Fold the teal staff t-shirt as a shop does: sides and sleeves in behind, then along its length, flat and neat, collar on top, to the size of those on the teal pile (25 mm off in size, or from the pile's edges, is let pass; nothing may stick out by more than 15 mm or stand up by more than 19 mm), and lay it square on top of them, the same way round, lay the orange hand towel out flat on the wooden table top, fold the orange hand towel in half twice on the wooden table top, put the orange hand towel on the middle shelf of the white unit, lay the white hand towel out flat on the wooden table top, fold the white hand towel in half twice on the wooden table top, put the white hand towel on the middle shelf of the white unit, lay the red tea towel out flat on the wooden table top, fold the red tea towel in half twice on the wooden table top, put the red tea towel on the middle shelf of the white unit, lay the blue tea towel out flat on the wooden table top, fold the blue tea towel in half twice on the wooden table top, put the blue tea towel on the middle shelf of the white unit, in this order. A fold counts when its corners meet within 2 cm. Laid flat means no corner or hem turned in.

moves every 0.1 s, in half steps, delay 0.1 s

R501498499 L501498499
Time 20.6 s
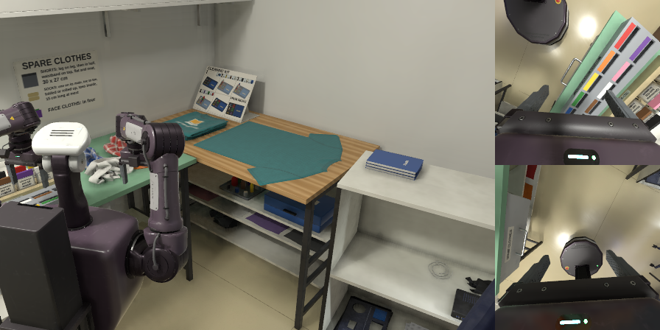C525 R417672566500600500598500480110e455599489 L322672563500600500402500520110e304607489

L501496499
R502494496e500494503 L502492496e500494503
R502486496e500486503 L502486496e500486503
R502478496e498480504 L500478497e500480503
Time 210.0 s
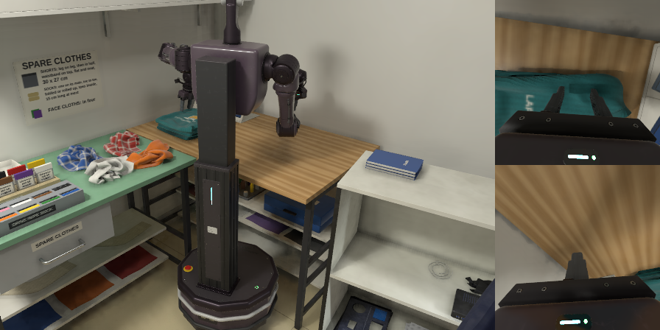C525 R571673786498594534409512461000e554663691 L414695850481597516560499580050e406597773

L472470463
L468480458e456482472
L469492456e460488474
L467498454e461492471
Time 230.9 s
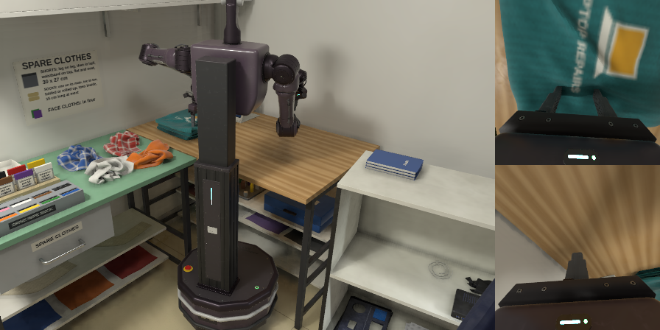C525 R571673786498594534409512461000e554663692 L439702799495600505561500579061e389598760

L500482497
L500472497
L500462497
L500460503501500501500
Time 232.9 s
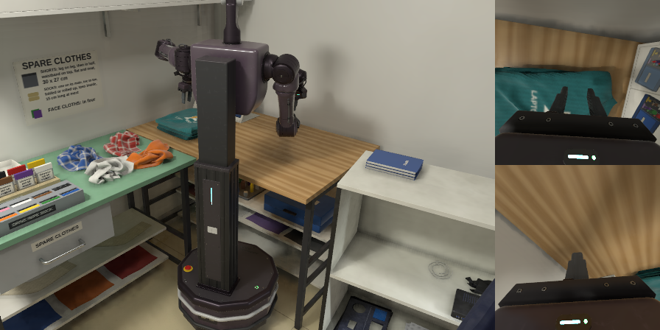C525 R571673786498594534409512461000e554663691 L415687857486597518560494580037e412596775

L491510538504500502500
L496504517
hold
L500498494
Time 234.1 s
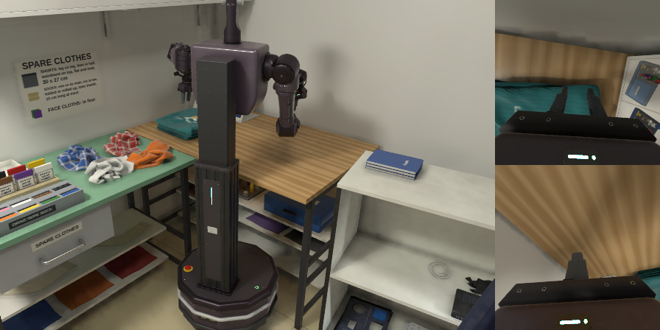C525 R571673786498594534409512461000e554663691 L414688862485597519560493580037e419599777

hold
L515498481
L532498466497502500505
L548496449495502497500
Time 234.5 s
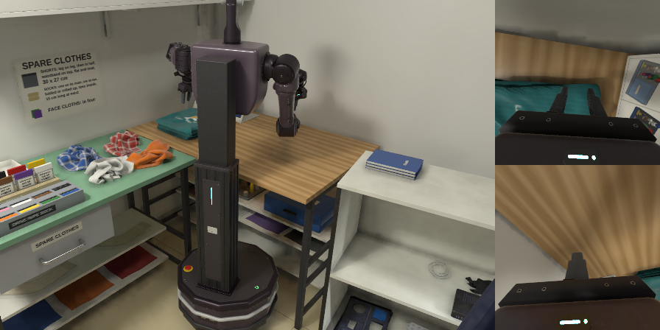C525 R571674786498594534409512461000e554663691 L417688859485597518560494580037e415598776

L562496440493502495510
L566496436492502497500
L566498436490502495512e494494500
L566502436490500495500e497494497
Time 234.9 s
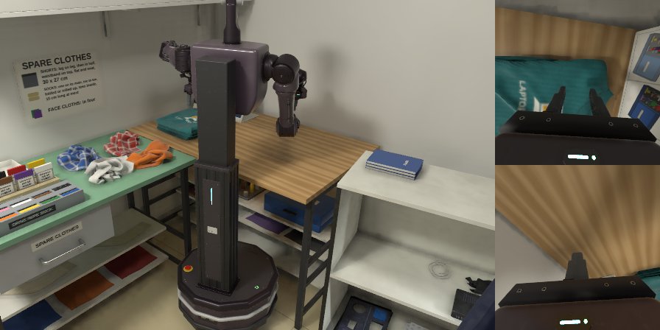C525 R571673786498594534409512461000e554663691 L431688846489598513561497579050e409596774

L568504435493500495500
L571508432493500495500
L568514432493500495504
L560518441493500495500
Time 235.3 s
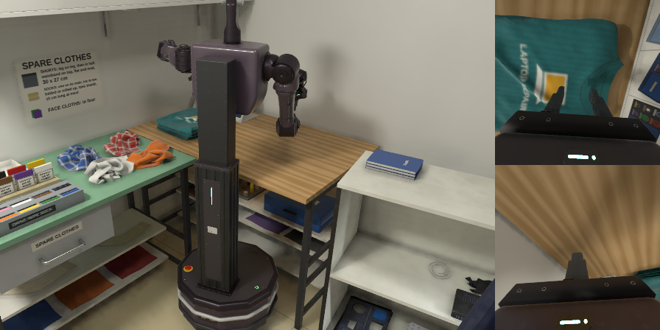C525 R571673786498594534409512461000e554663691 L446690832492599508561499579054e407597773

L547518456493500495500
L527522473496500496500
L512524487
L503528495499500499500
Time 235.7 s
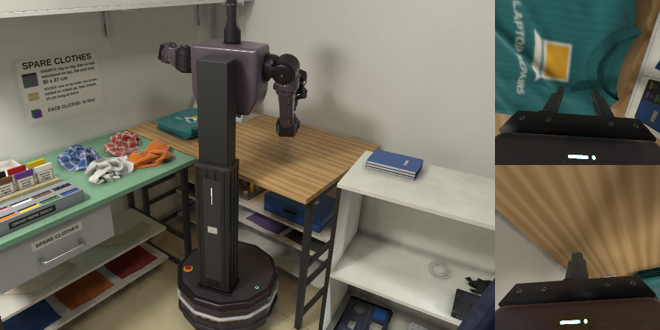C525 R572674786498594534409512461000e554663691 L453695826494600505561500579054e409600773

L502530496
L503526497
L502520496
hold
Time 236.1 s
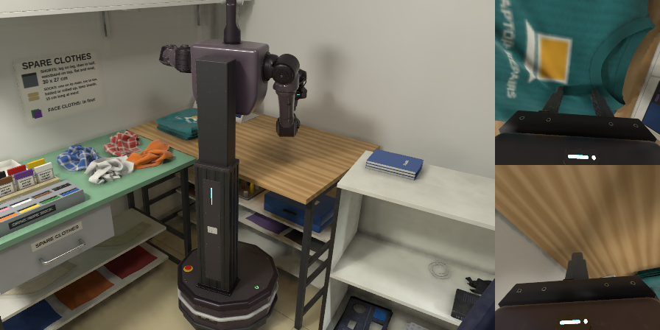C525 R571673786498594534409512461000e554663691 L453701826495600504561500579054e410602774

L500502497
hold
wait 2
L502502496
L503502495
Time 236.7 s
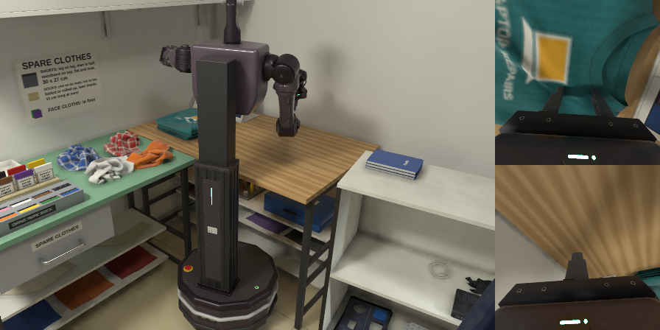C525 R571673786498594534409512461000e554663691 L453702826495600504561500579054e410603774

L505502493
L508500491
L509500489
L509500489
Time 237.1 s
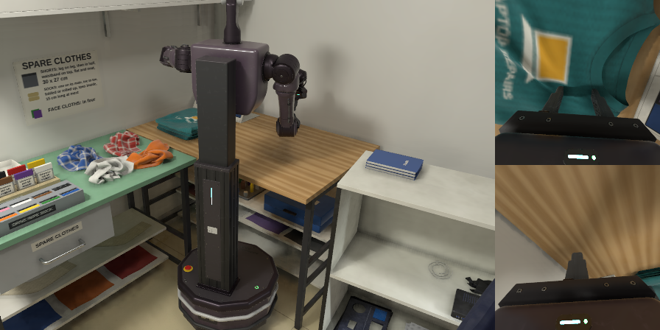C525 R571673786498594534409512461000e554663691 L454702825494600504561500579054e410603774

L508500491
L506500492
hold
hold
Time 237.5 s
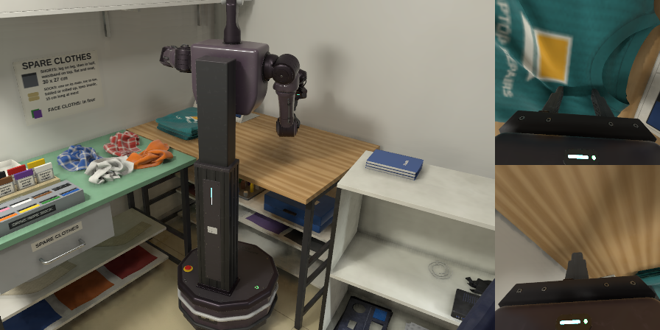C525 R571673786498594534409512461000e554663691 L455702824494600504561500579054e410603774

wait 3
L502498496
L502490496
L502480496
L502468496e500482503
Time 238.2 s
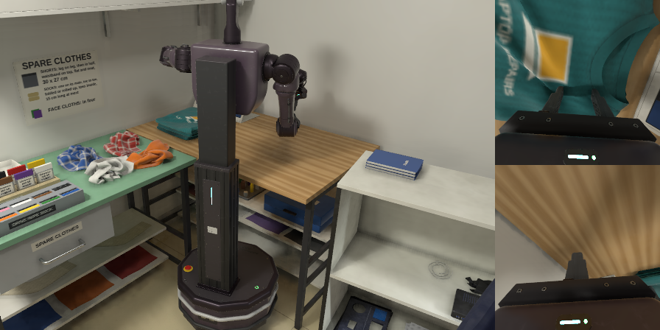C525 R571674786498594534409512461000e554663691 L455700824495600504561500579054e410602774

L500460497500500500497
L494460505501500501500
L485462513505500503500
L463464533507500505500
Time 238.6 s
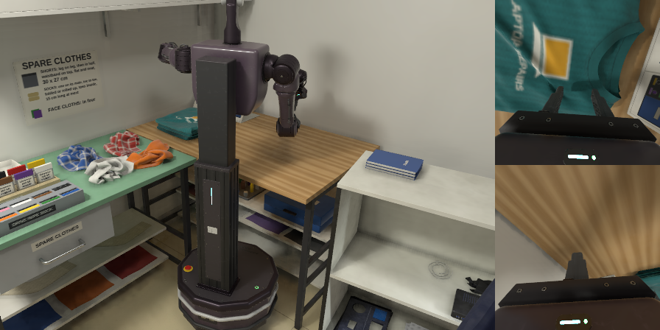C525 R572673786498594534409512461000e554663691 L452691827493600507561499579051e408598773

L444466552505500506500
L433470563504500504500
L428476567507500505500
L433486563507500505500
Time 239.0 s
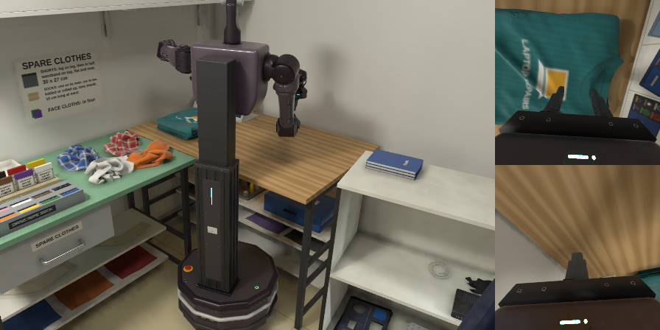C525 R571673786498594534409512461000e554663691 L437686841490599511561498579051e407595773

L438492557507498505500
L440498553510498505500
L442500552510498505500
L442504552508498503500
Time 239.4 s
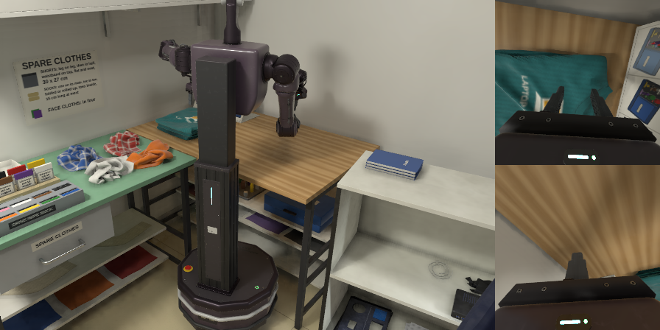C525 R571673786498594534409512461000e554663691 L425686852487598515560496580051e411596775

L445506549508500503500
L454506538505500503500
L467504526505498503500
L487500512
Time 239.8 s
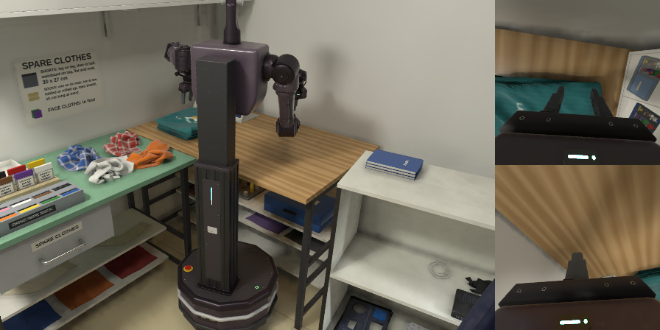C525 R571674786498594534409512461000e554663691 L414688862485597519560493580051e418599777

hold
L500498494
hold
hold
